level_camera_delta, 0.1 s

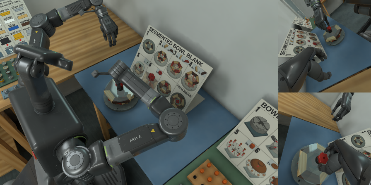R -104 810 688, 0 100 0, -7 0 100, 28, tips 17 17 124, 14 76 125, 7 44 69, -10 41 63, -21 40 56. L -176 767 958, 0 100 1, -59 -1 81, 48, tips 15 -15 125, 23 -78 126, 6 -79 126, -10 -40 66, -21 -39 60. Base. Camera 931, -1 79 61, 100 1 0

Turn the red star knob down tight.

R501500500500500500496t483504500i517496500m500500500r500500500l500500500 L500500500500500500499t500500500m500500500r500500500l500500499 B500500500
